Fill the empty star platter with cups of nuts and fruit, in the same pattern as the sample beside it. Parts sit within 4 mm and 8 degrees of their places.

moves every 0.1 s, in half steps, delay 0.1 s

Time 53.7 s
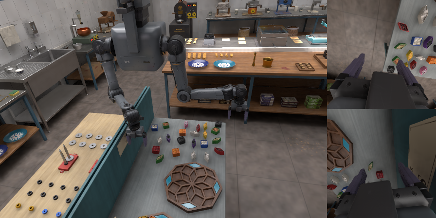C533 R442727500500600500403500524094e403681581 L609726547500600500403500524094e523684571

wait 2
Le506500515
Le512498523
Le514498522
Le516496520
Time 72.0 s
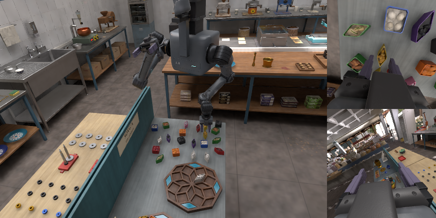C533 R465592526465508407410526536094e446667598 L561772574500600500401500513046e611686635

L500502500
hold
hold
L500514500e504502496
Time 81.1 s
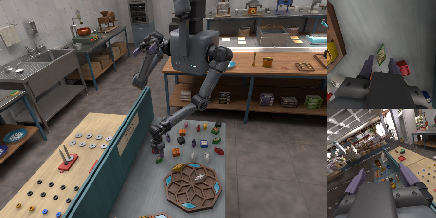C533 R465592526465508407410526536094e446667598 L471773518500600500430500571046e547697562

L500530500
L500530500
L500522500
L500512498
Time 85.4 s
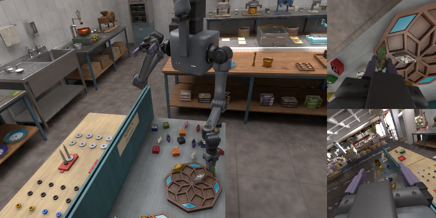C533 R465592526465508407410526536094e446667598 L553766480500600500414501449031e581707564

L502528498
L500536498
L500538498498500502500
L500534500
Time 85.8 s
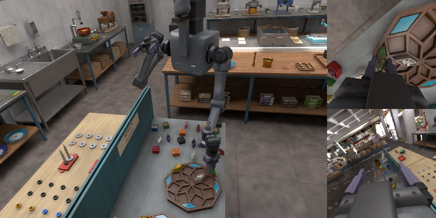C533 R465592526465508407410526536094e446667598 L554771480500600501414501449031e578707564

L500526502
L500516500
L500510498500500500510
L500504498500500498505
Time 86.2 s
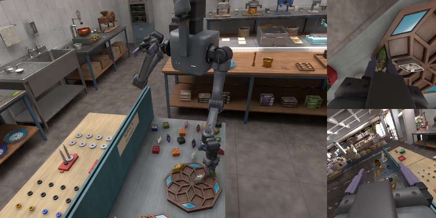C533 R465592526465508407410526536094e446667598 L553777480499600500414499449031e575707565

hold
hold
hold
hold
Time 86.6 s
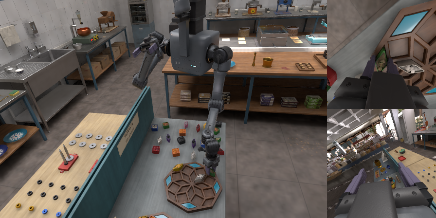C533 R465592526465508407410526536094e446667598 L554778480500600500414500449036e575707564

hold
L500492500
L500482502
L500472500
L500468502500500500510
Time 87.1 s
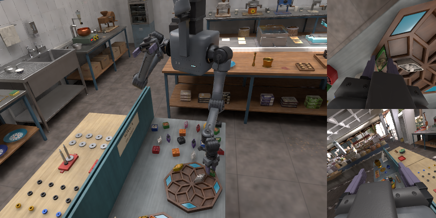C533 R465592526465508407410526536094e446667598 L553776480500600500414500449036e576707564

L501472512500502500500
L501482528500506500500
L500492554500510500500
L498500578500514500500
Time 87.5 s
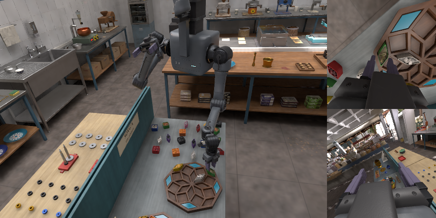C533 R465592526465508407410526536094e446667598 L554770483500600499413500450041e580708567

L498502594502518500500
L497502600502520500500
L497500602500522500500
L497500604500522500500
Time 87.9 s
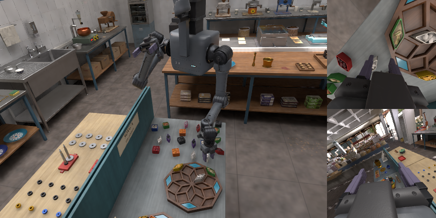C533 R465592526465508407410526536094e446667598 L553770502500600500407500462046e589709583

L499502604500520500500
L497502602502520500500
L497500600502520500500
L497500600500520500500
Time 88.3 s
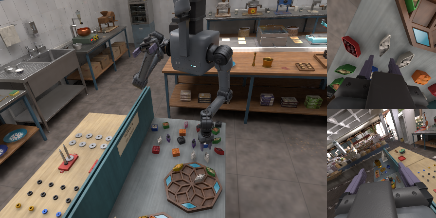C533 R465592526465508407410526536094e446667598 L552770526500600500402500478046e601706599

L499502602500520500500
L499502604502520500500
L497500602500520500500
L495500600500520502500
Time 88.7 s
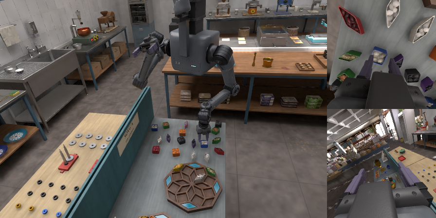C533 R465592526465508407410526536094e446667598 L552770549500600500400500494046e616699608

L495500600502520502500
L493500604502520500500
L495498602500520500500
L497500600500520500500
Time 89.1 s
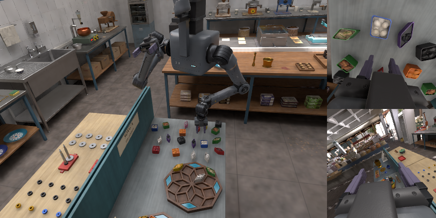C533 R465592527465508407410526536094e446667598 L551770572500600500400500509046e631694599

L496502596502520500500
L495506584502518500500
L498510560500512500500
L498512534500506500500
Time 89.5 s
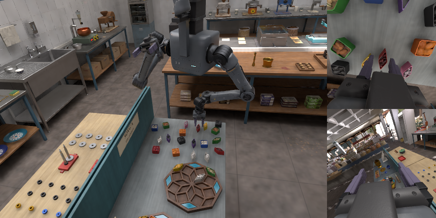C533 R465592526465508407411526536094e446667598 L551770593500600500403500524046e632696575

L496510516
L497506506
hold
hold
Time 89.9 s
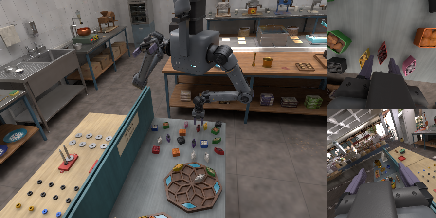C533 R465592526465508407410526536094e446667598 L551773597500600500404500526046e630697575

L500500500
hold
L500502500e502498498
L498512498500502500500e506496517
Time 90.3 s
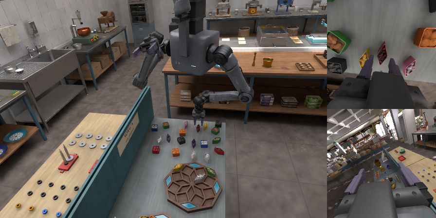C533 R465592526465508407410526536094e446667598 L551773597500600500404500526046e630697575

L496524496e510496539
L498530502e509496547
L500530500e506498541
L502522498e503498526
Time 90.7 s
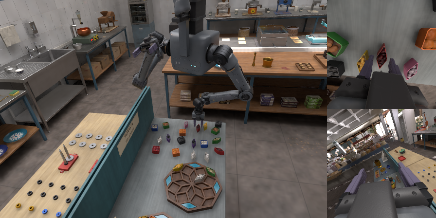C533 R465592526465508407410526536094e446667599 L551777597500600500404500527046e631696582

L500512500e502498514
L500506500e501498506
Le500500502
hold
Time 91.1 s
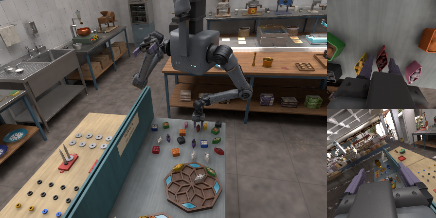C533 R465592526465508407410526536094e446667599 L551781597500600500404500527046e632696586

L500498500500500500481
hold
hold
hold
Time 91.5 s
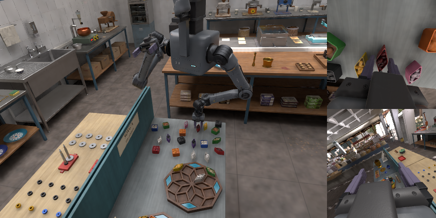C533 R465592526465508407410526536094e446667599 L551781597500600500404500527033e632696586

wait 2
L500500500500500500495
L500494500
L498482498
L497466488
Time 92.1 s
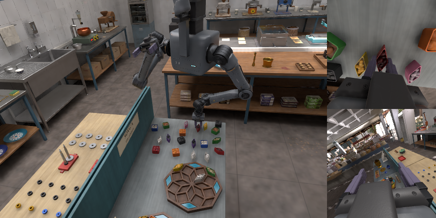C533 R465592526465508407410526536094e446667599 L551780597500600500404500527031e632696585

L495454471
L490448445
L483450420
L478462405500498500500
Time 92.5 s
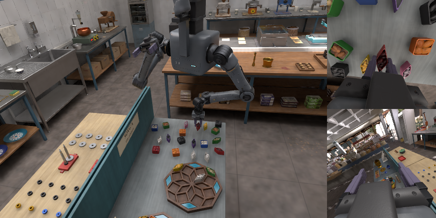C533 R465592526465508407410526536094e446667599 L549769588500600500404500527031e632695577

L478478401
L479492397
L479500393
L479500393
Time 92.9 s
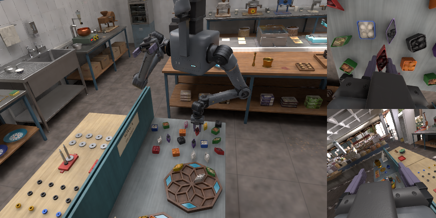C533 R465592526465508407410526536094e446667599 L544765565500600500404500527031e628697590

L479500393
L477500393498498500500
L477500395
L477500395
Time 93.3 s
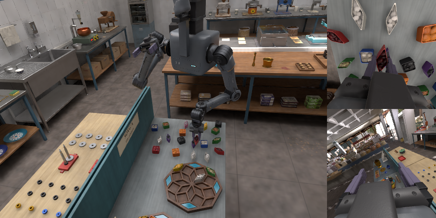C533 R465592526465508407410526536094e446667599 L539765542500600500403500526031e612704595

L477500395
L477498395
L479498395
L479500395500498500500
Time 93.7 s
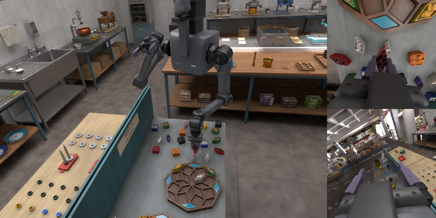C533 R465592526465508407410526536094e446667599 L534765518500600500403500526031e596708586

L479500395
L479498395
L479498397
L480500403
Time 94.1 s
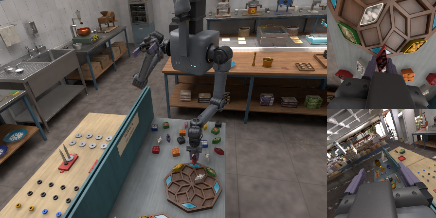C533 R465592526465508407410526536094e446667599 L529765495500600501403500525031e580708571

L481500413
L488502440
L493504467
L499504488
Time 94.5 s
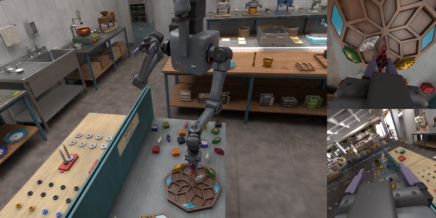C533 R465592526465508407410526536094e446667599 L526765479500600500403500525031e570704557

L500502496
hold
hold
hold
L500514500500498500500
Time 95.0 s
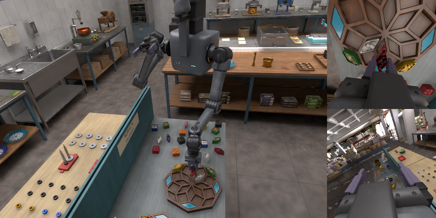C533 R465592526465508407410526536094e446667599 L526766478500600500403500525031e569703556

L500528498
L498536498
L498538498
L500534500
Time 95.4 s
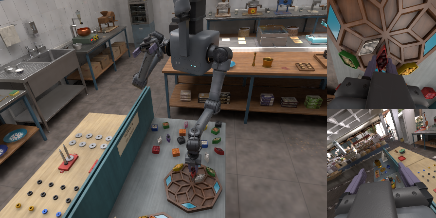C533 R465592526465508407410526536094e446667599 L526771477500600500403500524031e567703555

L500526500
L500516500
L500510500500500500510
L500504500500500500505
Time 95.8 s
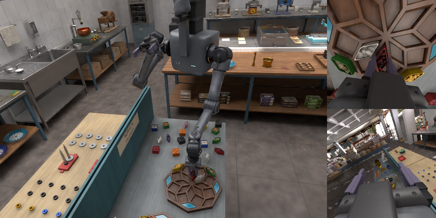C533 R465592526465508407410526536094e446667599 L526777477500600500403500524031e566702555

hold
hold
hold
hold
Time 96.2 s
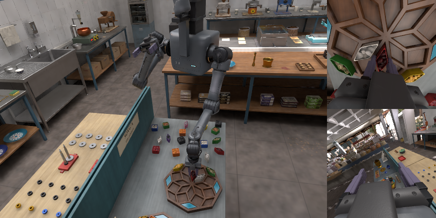C533 R465592526465508407410526536094e446667599 L526778477500600500403500524040e566702555

hold
L500492500
L500482500
L500472500
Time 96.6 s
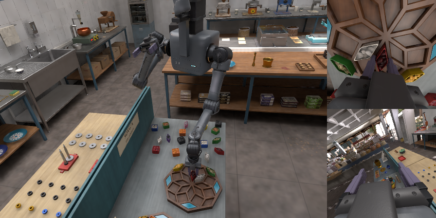C533 R465592526465508407410526536094e446667599 L526778477500600500403500524036e566702555

L500468502500500500510
L501472510
L503482525
L507492551500498500500
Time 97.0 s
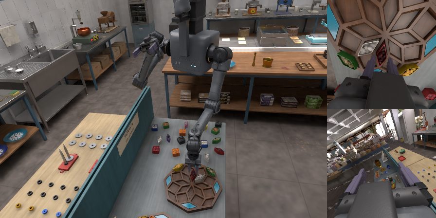C533 R465592526465508407410526536094e446667599 L526771478500600500403500524036e568703556

L508498573
L511502588
L510502592500498500500
L510502594
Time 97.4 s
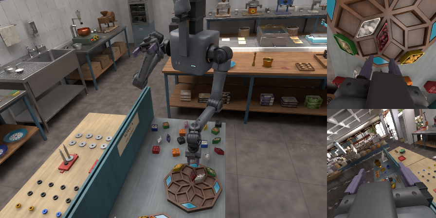C533 R465592526465508407410526536094e446667598 L528770493500600500403500523046e576707568

L510502594
L511502588
L510504576502498498500
L506510553
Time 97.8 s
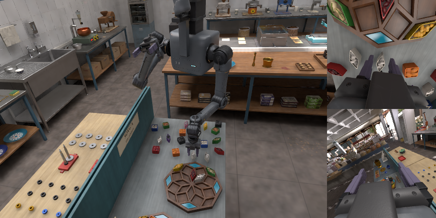C533 R465592526465508407410526536094e446667598 L530770513500600499403500522046e587709581

L503514530
L500512514
L500508504
hold
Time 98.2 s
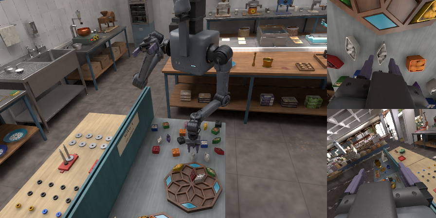C533 R465592526465508407410526536094e446667599 L531772522500600500402500521046e591709586

L498500498
hold
hold
L500514500
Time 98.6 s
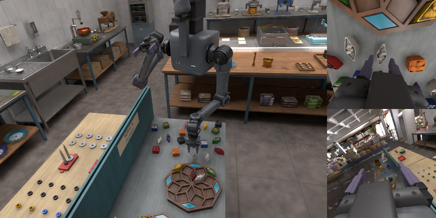C533 R465592526465508407410526536094e446667599 L531773521500600500402500521046e591709586

L500526498
L502532498
L502530498498500502500
L500522500
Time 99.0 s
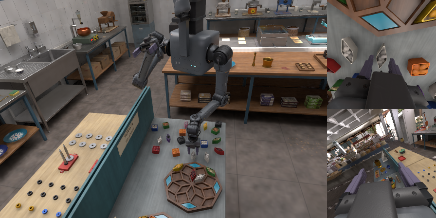C533 R465592526465508407410526536094e446667599 L531777521500600500402500521046e588709587

L500512502
hold
hold
L500500500500498500481
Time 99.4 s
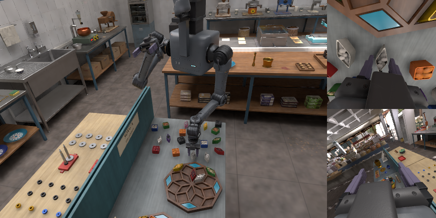C533 R465592526465508407410526536094e446667599 L531781521500600500402500522046e587709589

hold
hold
hold
hold
